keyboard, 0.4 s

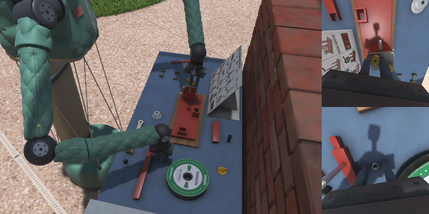R 6 1117 762, 0 100 0, 98 0 -21, 39. L 196 964 1185, -1 100 0, -86 -1 50, 24. Base. Camera 1131, 0 70 72, 100 0 0

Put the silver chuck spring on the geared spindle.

L> k1 e45 x6
